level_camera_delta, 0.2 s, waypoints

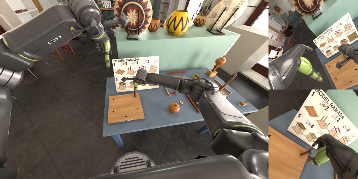R 9 521 491, 0 100 -2, -17 2 99, 24, tips 15 20 124, 15 74 126, 7 43 73, -10 40 64, -22 40 57. L -129 230 417, 0 100 0, 14 0 -99, 96, tips 15 12 123, 21 -106 124, 4 -106 125, -13 -107 122, -28 -104 102. Base. Head -8 48. Camera 1421, 0 74 67, 100 0 0

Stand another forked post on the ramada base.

R500499500t500500500i500500500m499500501r500500501l500500502 L500500500 B500500500
